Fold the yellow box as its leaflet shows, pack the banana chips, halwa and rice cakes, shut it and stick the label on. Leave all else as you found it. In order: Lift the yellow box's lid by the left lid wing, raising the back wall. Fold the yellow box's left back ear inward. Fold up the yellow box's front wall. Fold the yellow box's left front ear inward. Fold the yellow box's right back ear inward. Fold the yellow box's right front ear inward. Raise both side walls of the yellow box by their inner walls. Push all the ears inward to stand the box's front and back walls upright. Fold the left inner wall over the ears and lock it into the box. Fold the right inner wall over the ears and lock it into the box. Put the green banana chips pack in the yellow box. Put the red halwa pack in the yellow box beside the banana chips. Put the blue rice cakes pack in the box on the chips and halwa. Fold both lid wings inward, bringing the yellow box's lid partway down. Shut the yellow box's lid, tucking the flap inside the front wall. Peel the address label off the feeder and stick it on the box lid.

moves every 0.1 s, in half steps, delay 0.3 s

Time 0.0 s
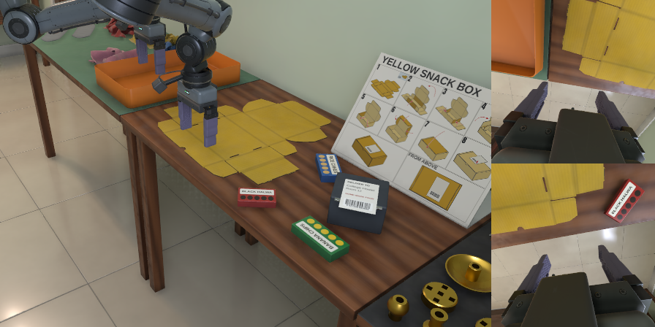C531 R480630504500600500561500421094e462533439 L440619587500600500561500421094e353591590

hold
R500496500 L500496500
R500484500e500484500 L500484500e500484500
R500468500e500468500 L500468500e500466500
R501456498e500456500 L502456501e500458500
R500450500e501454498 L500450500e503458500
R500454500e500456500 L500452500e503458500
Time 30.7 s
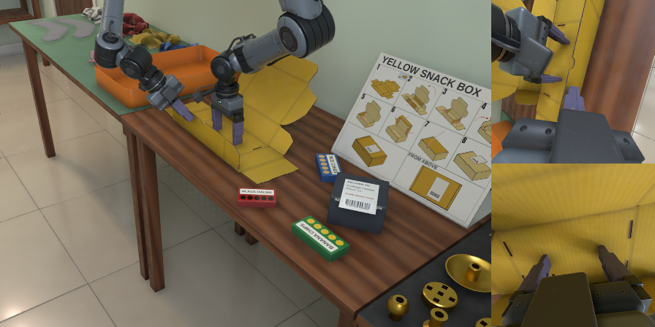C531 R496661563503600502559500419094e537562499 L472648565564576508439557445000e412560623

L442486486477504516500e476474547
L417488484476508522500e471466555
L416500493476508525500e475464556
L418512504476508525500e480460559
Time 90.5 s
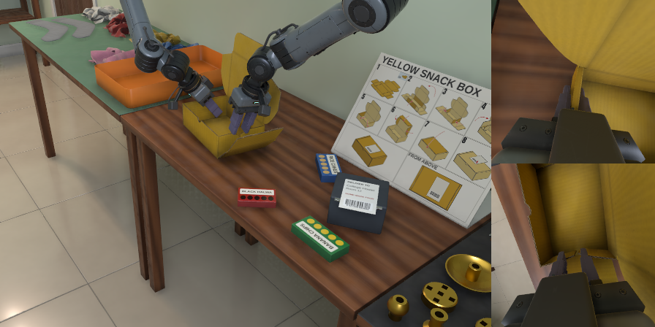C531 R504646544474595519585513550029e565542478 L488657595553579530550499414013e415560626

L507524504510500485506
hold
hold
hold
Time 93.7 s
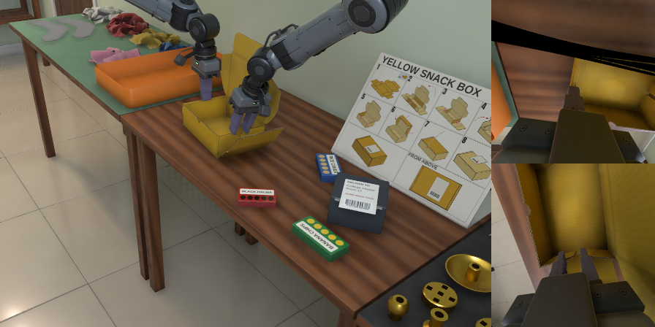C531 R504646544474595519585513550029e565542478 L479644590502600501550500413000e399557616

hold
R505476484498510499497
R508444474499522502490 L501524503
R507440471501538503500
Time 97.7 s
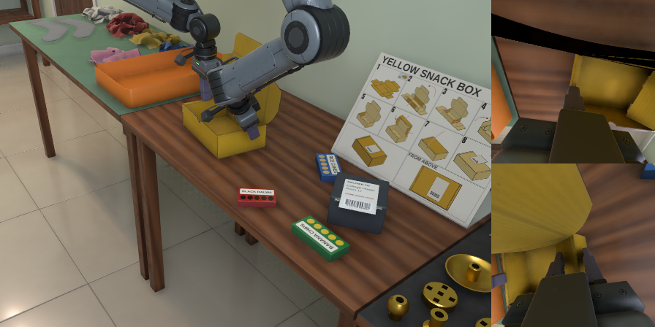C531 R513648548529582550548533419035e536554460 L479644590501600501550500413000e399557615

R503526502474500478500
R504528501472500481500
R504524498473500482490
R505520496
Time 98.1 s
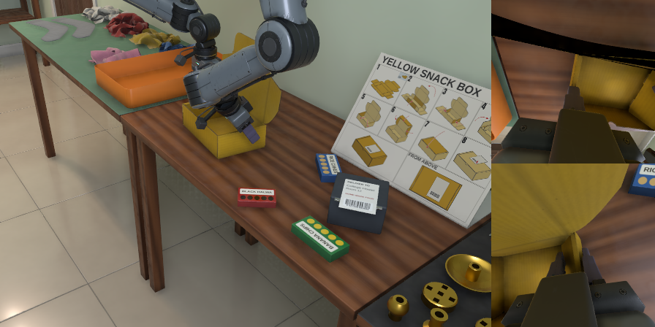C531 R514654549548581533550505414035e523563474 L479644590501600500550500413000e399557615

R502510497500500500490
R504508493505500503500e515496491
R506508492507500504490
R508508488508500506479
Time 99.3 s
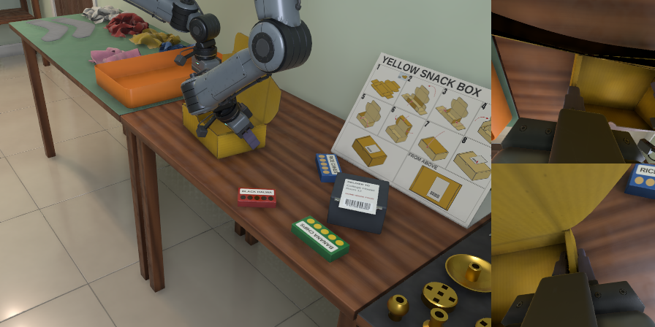C531 R515657547549581532550503414018e523563474 L479644590501600500550500413000e399557615

hold
hold
hold
hold
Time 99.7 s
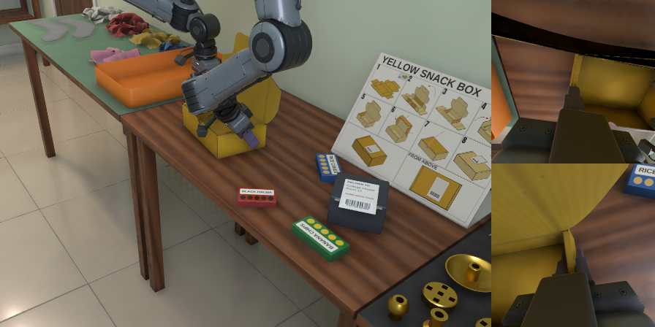C531 R515657547549581531550503413014e523563474 L479644590501600500550500413000e399557615

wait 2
R504504498504500501500
R504504493509500504500
R506504492513500506500
R508504488513498506500
R508504488500498500500
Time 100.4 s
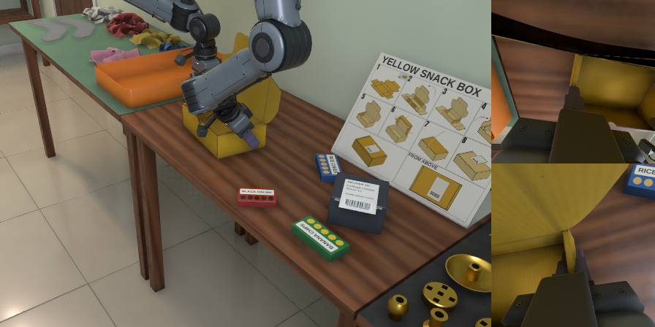C531 R515657547549581531550503413013e523563474 L479644590501600500550500413000e399557615

R508504488488498492500
R507504490482498488500
R507504490478500486500
R507504493488500492500
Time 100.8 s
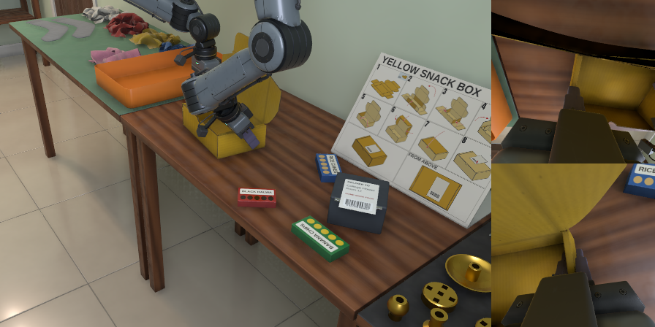C531 R515657547549581531550502413013e523563473 L479644590501600500550500413000e399557615

R505504496500502500500
R505504496508502503500e512496493
R505504496509500504500
hold
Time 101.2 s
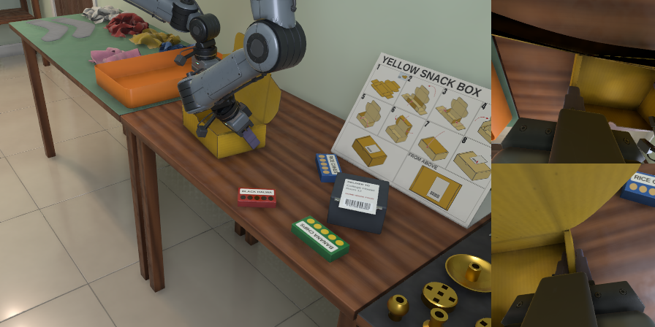C531 R516657546552581526551496414014e521564476 L479644590501600500550500413000e399557615

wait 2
R507506497504500498506
R507508500504500493500
R511512502507500490500
R512514503506498487500
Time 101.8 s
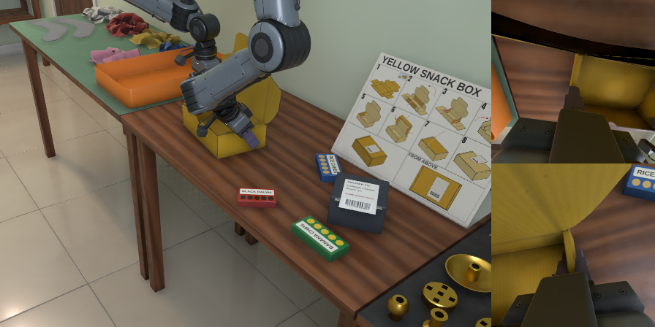C531 R515657546550581529550501413013e522563475 L479644590501600500550500413000e399557615

R512516503507498486500
R512518503506498487500
R514520504509498487500
R514522504509498487510
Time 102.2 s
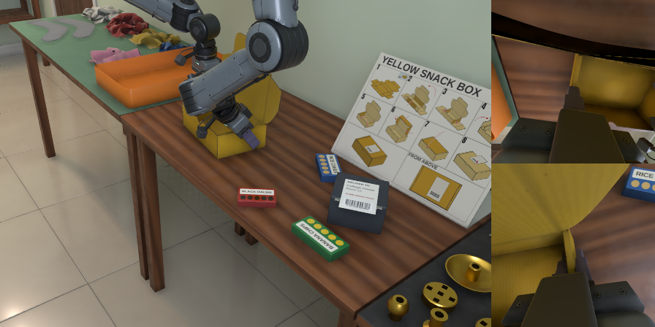C531 R516657547552580530550500413014e521564476 L479644590501600501550500413000e399557615

R514522504507498486505
hold
R515524503506500487500
R515526503
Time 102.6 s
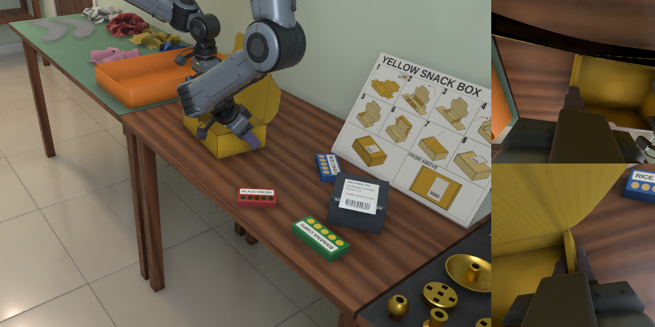C531 R516657547553578532550501413024e520564476 L479644590501600501550500413000e399557615

hold
hold
R508502498505500484507
R503480495504500486500
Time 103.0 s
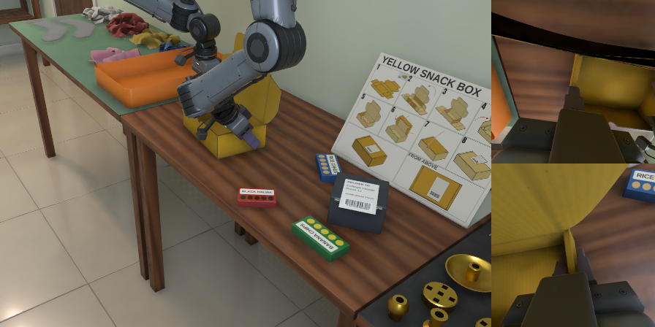C531 R516657547553578532550501414019e520564476 L479644590501600501550500413000e399557615

R491464492501500498500e503496495
R480456487494500513504e521490483
R481464485484500528500e536484471
R478476486477500538494e541478463
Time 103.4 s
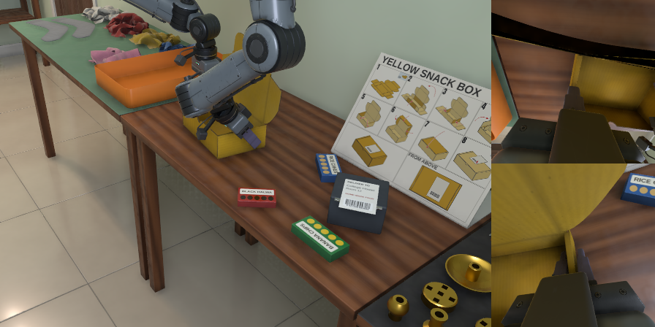C531 R516656547555577532550500414019e520564476 L479644590501600500550500413000e399557615

R482480491476500539500
R481482492476500539500
R486482493480500537495
R494484494483500532500
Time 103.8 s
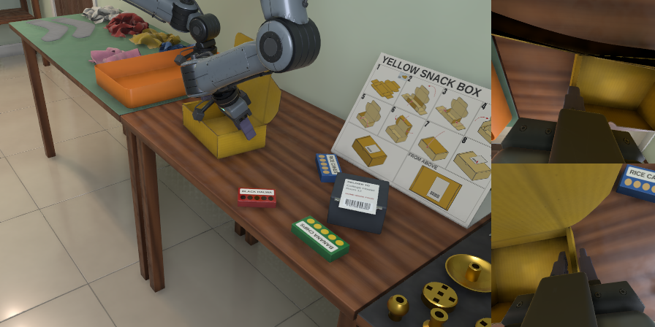C531 R511648544538589523550500414020e527561469 L479644590501600500550500413000e398557615

R498488496484498528500
R499488497485500526495
R502492494491500518500
R504500493496500507497
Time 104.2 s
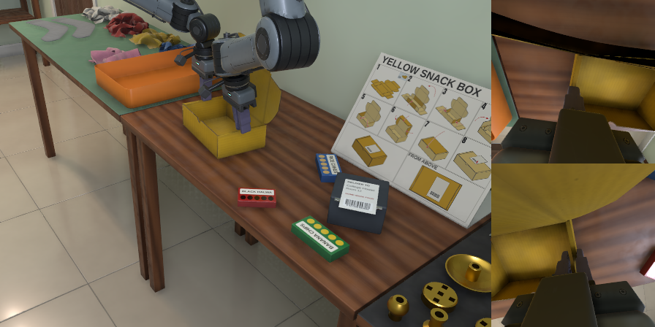C531 R508644543512599508550500413015e522557458 L479644590501600500550500413000e399557615

R506502499
R502500501500500500497
hold
R503502499
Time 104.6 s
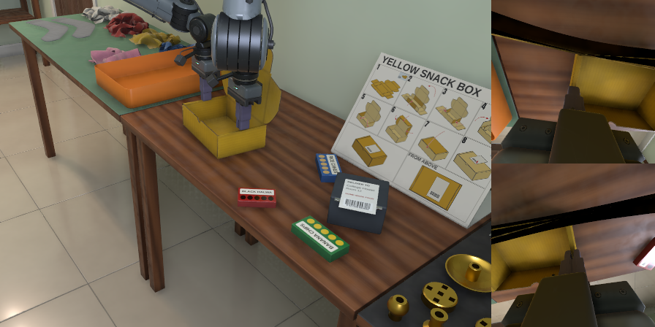C531 R507642542499600500550500414004e504557456 L479644590501600500550500413000e399557615

R503506499e513500502
R503512499e515502503
R503516499e504502505
R498516499e498502506
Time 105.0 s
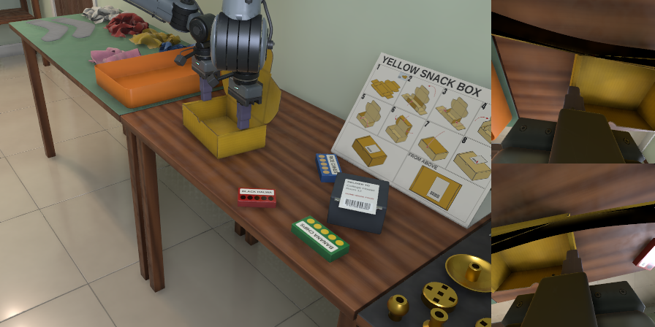C531 R507642542499600500550500414000e504558457 L479644590501600500550500413000e399557615

R499522497e499504504
R499528497e498506506
R499530497e497506508
Re497506508
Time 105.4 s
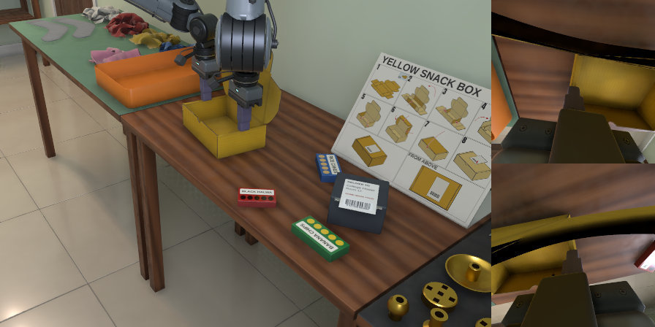C531 R508644542499600500550500414000e506558457 L479644590501600501550500413000e399557615

hold
hold
hold
R499522497e500496507 L501514503e511492517
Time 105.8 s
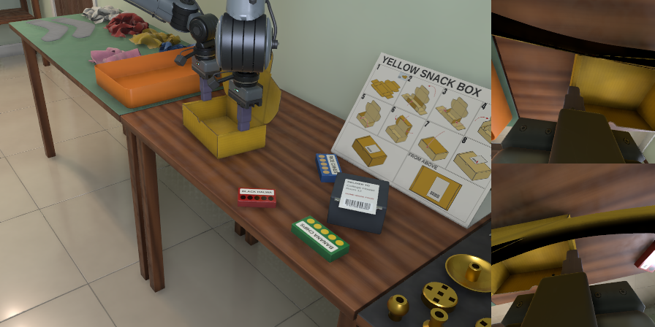C531 R508644542499600500550500414000e506558457 L479644590501600501550500413000e399557615

R499506497e500480507 L501500503e511478517
R499486497e498466506 L501478503e507462514
R498466499500500500500e496458502 L502460501e502454508
R500458500e497456501 L500456500e501454506
R500466500e498458503 L500466500e504458505
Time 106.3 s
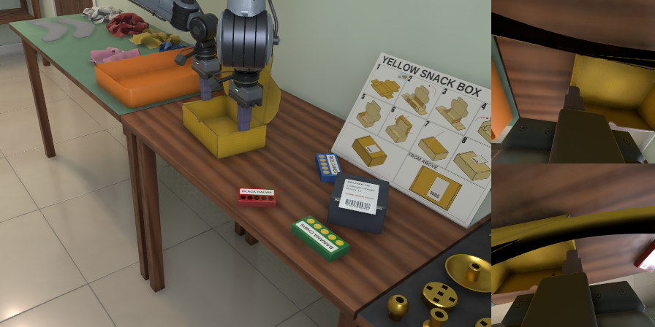C531 R508644542499600500550500414000e506556458 L479643591501600501550500413000e399555616

R500484500e499474504 L500484500e505474503
Le503492502
L500502500
hold
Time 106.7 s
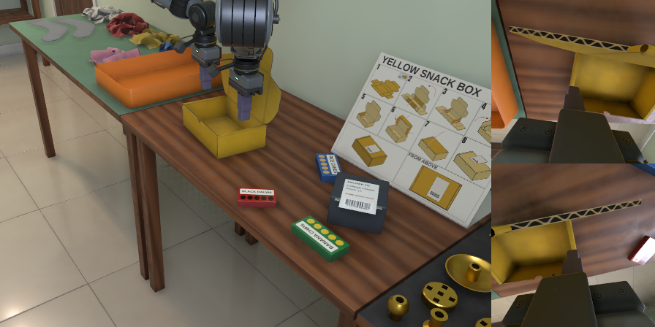C531 R508635542499600500550500414000e505547458 L479634591502600501550500413000e400546617

L500500500
hold
B494502497
B481506491
B467511483
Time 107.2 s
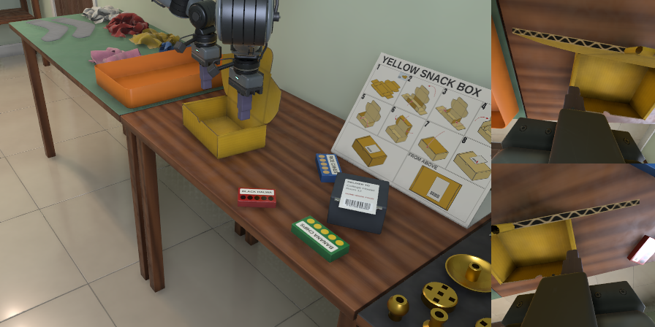C531 R508635542499600500550500414000e505546458 L479634591502600501550500413000e400545617

B457514478
B454515477
B458513480
B470509485
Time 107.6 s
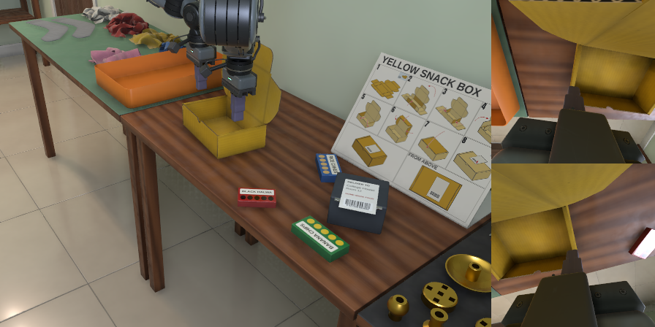C531 R501635538499600500548500412000e495546455 L474634588502600501548500412000e394545616

B486504492
hold
hold
hold
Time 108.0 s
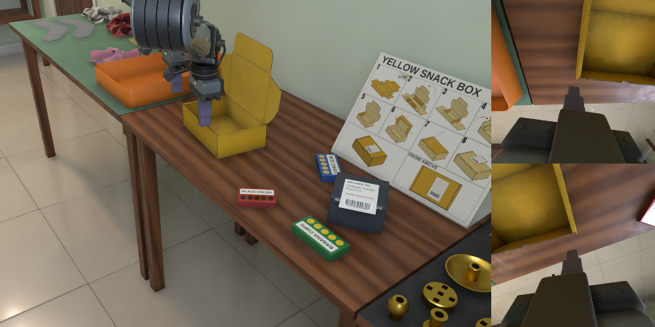C531 R480636530499600500542500409000e471546447 L456635581502600501542500409000e381545615

hold
hold
hold
R525500466503480499510 L501496507498512499510
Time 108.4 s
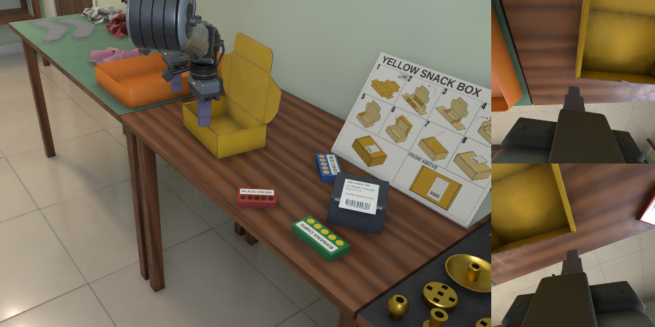C531 R481635530499600500542500409000e472546447 L458634581502600501542500409000e381545615

R549500429503462499519 L500492513499522497508
R559500411503456499500 L502492513499526497500
R557498419505454498525 L502492517497526496510
R557498419505454498500e528464447 L501492519497526496500
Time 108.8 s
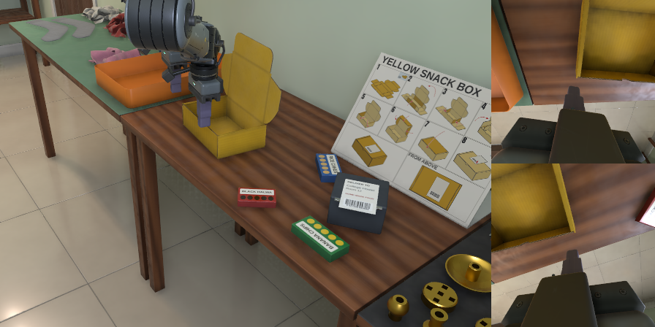C531 R483635528500600501548501412000e471545445 L458634582502600500538499408000e381545615

R558500418503454499509e543462450 L500492516499526497507
R558500418503454499500e552458453 L501492514499526497500
R557500419504456500509 L500492516499526497510
R555500418504456500500 L500492516496526498500
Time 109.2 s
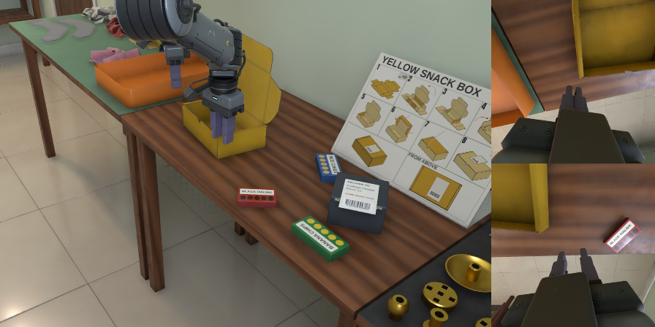C531 R498635506500600504578503437035e476535429 L458632586505600498517497401006e380543620

R558498418504456497509 L500492516496526498504
R558498418504456497500 L500492516499526497500
R555500418503456499510 L499492518499526497503
R555500418503456499500 L500492516497526496500
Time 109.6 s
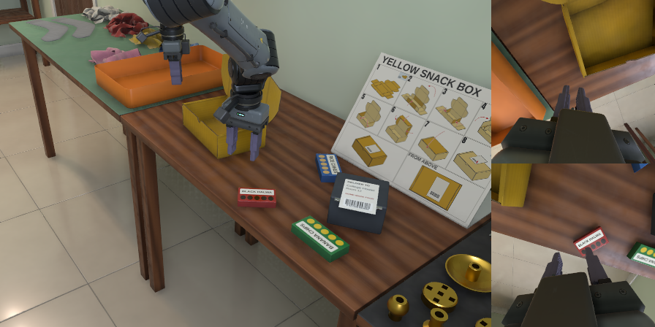C531 R510635488499600507595504468053e489523420 L458630589507600495496495400020e380541623

R557498419504454500509 L499492518499526497503
R555500418504454500500 L500492516499526497500
R557502419504456497506 L501492514497526496503
R558508425504458497500 L500492516496526498500
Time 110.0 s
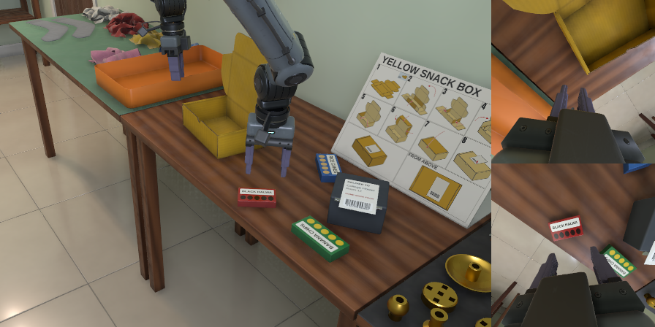C531 R522635472497600509600503498065e497515415 L458628593508599493479495402023e381539627

R562516431504458500500 L499492518498526499504
R567528438503458499500 L501492519499526497500
R571538447504462497500 L500492516499528497503
R569550460503472499500 L499492515499526497500
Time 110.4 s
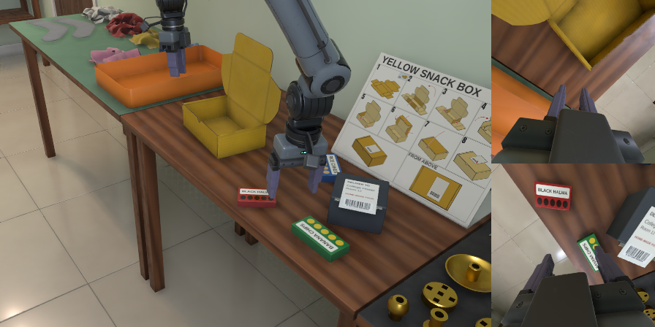C531 R536636452494599511593502536080e507508415 L458626597508599490457494410033e382537633

R566554474500482500500 L500492516497524496500
R540536489500490500500 L499496511498516499500
L500500504
R499502493
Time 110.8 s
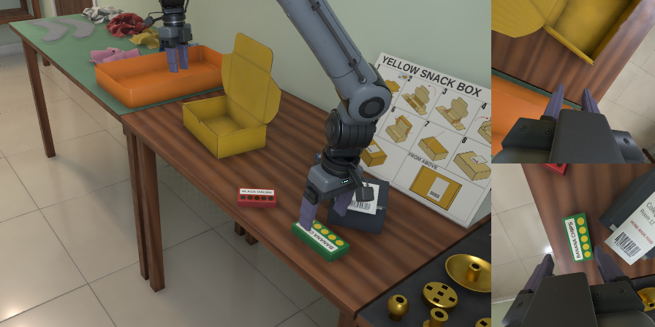C531 R552645442492599512582500558080e514519426 L458624600508599487439495421036e383534638

hold
hold
hold
hold
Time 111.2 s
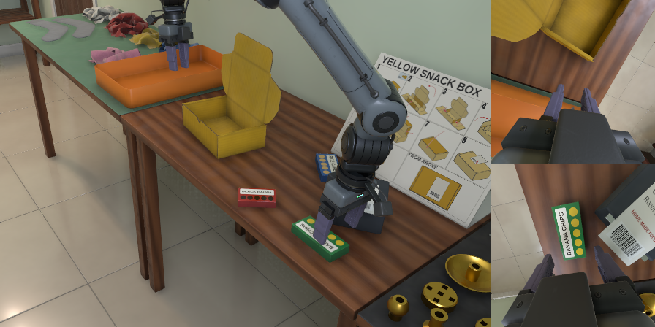C531 R555648441491599512580500560080e515521428 L458624601508599486436494424036e384534638

R497528501
R495556502500500500497
R492558507
R495542504
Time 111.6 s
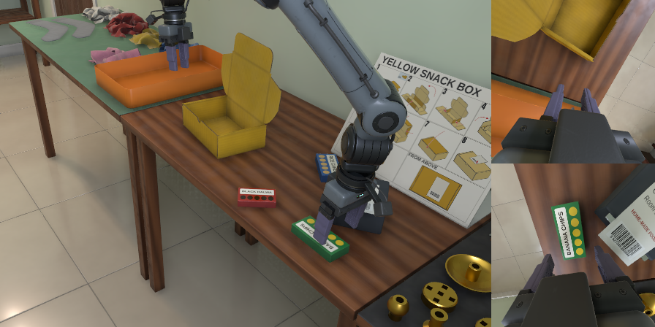C531 R555648441491599511580500560080e515521428 L458624601508599487436495424036e384534638

R500520500
R500506500498500499497
hold
R498500499500500500497
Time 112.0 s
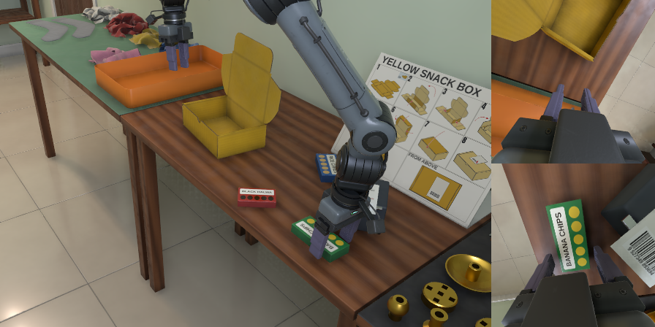C531 R554659442491599512580500560077e517530439 L458624601508599487436495424036e384534638

hold
R501500498500500500497
hold
R500500500500502500497
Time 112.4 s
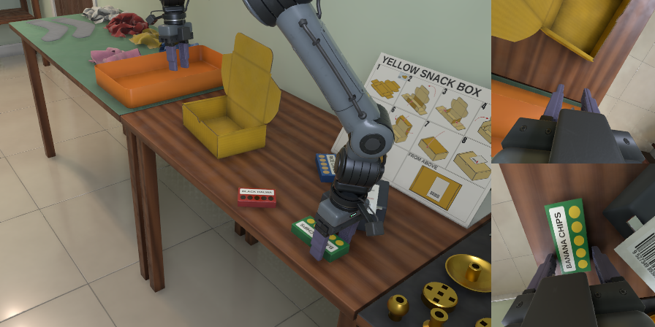C531 R553660442491599511580500560071e517530440 L458624601508599487436495424036e384534638

hold
R500500500500500500497
hold
R500500500500500500497
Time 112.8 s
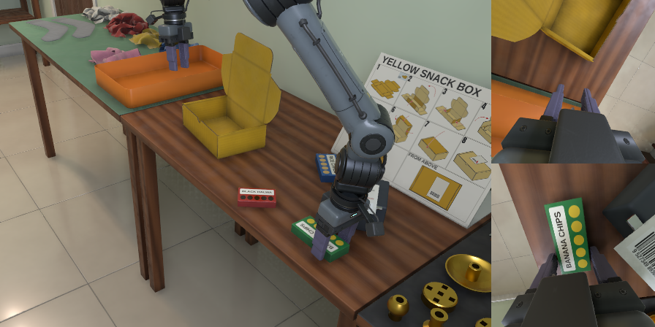C531 R554660442492599511580500560065e517530440 L458624601508599487436495424036e384534638

hold
R500500500500500500497
hold
R500500500500500500497
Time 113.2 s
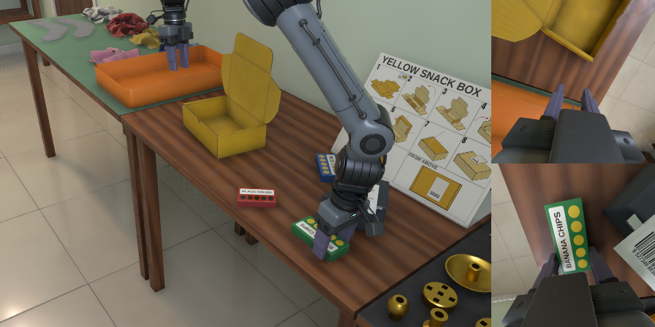C531 R554660442492599511580500560059e517530440 L458624601508599487436495424036e384534638

hold
R500500500500500500497
hold
R498496499
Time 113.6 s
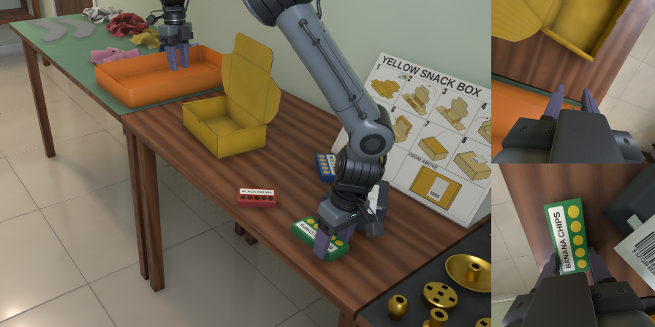C531 R554660442492599511580500560055e517530440 L458624601508599487436495424036e384534638

R487480491
R478460486
R482438488
R493428496
R500452500
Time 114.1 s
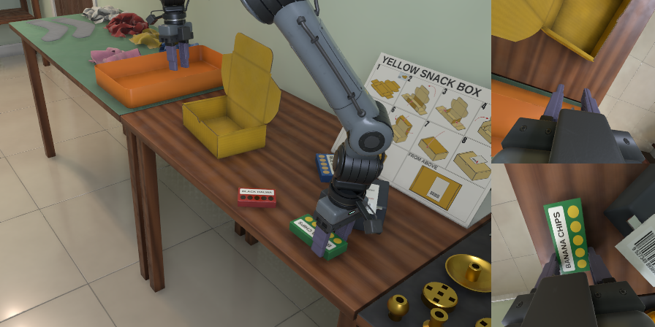C531 R552657441492599511580500560054e515528436 L458624601508599487436495424036e384534638

R499484502
hold
hold
hold
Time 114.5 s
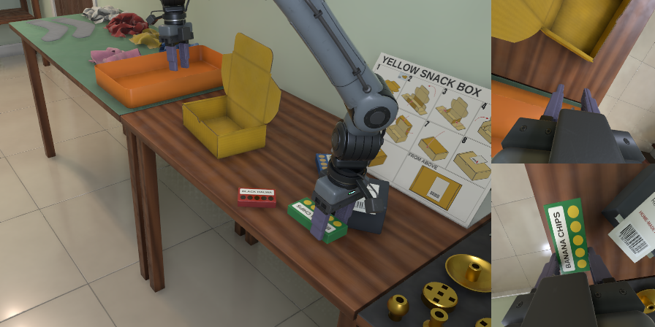C531 R550645439492599511580500560054e512517423 L458624601508599486436494424036e384534638

hold
R502500501
hold
hold
hold
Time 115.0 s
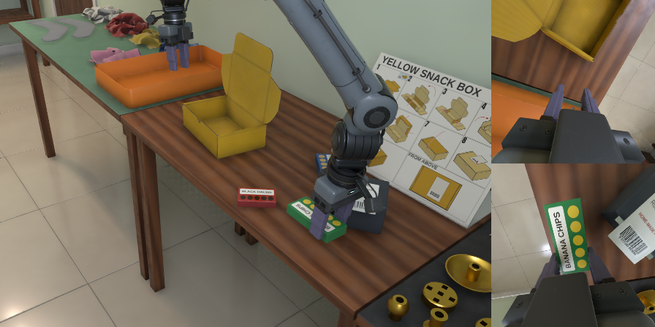C531 R550645440492599511580500560054e512517423 L458624601508599487436495424036e384534638

R479478532500518500500
R461456565500534500500
R450462580500538500500
R450480585500538500500
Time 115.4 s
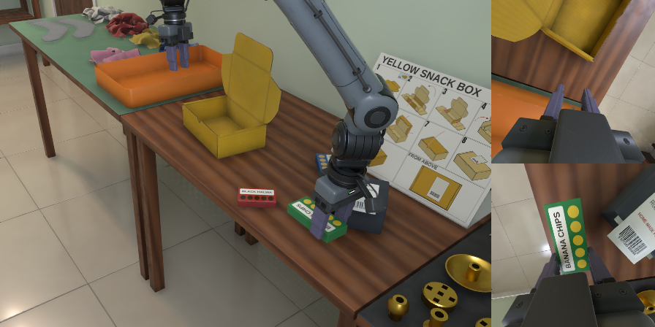C531 R550645441492599511581500558054e512517423 L458624601508599487436495424036e384534638

R448492588500538500500
R447498590502538501500
R449500591502538501500
R449500591500536500500
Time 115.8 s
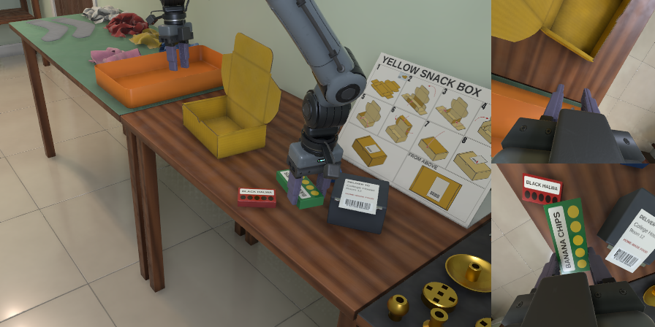C531 R537638461496599513596500528054e504513417 L458624601508599487436494424036e384534638

R449500591500536500500
R448500592502536501500e450550525
R448500592502536501500
R448500592500536500500
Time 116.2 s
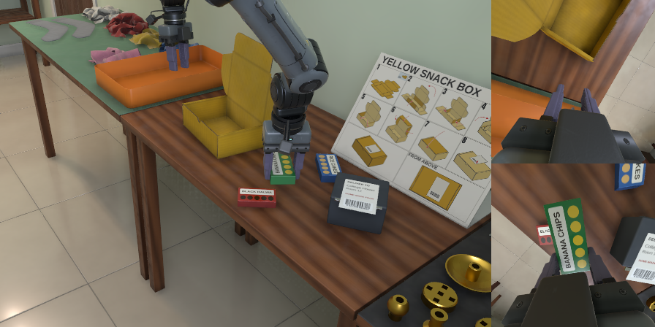C531 R528638479500599514600500504054e498519419 L458624601508599487436495424036e384534638

R449498595500536500500
R448498597501536498500
R449500595501536498500
R449500595500536500500
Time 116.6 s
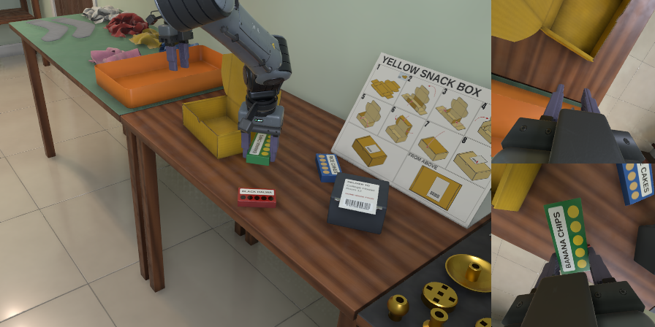C531 R516638499503599513597500475054e487530425 L458624601508599487436495424036e384534638

R452498599500538500500
R452500599500538500500
R450500598500536500500
R450498598500536500500
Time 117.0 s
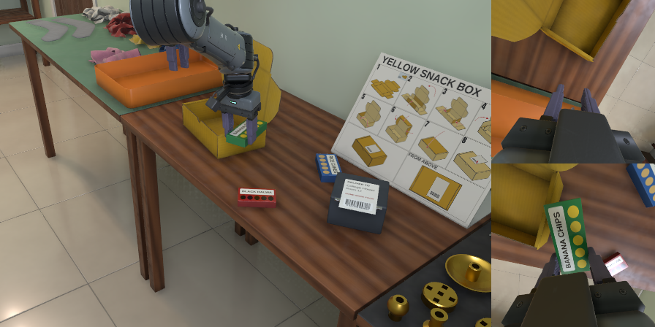C531 R504638521507599512586500449054e477540437 L458624601508599487436495424036e384534638

R452498599501536498500
R454500598501534498500
R459506598502530501500
R462514596502524501500
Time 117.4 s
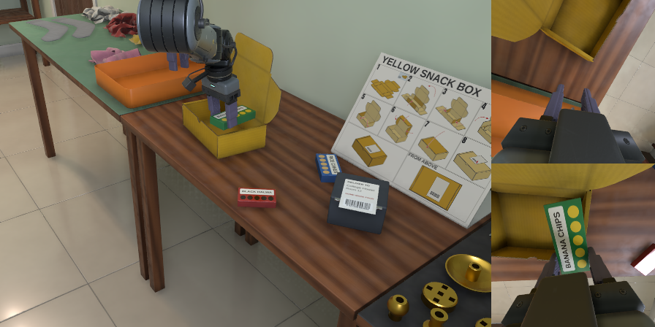C531 R493638543510599509568500427054e475549452 L458624601508599487436495424036e384534638

R472530582500512500500
R482546563500504500500e492506579
R493562535
R500570513
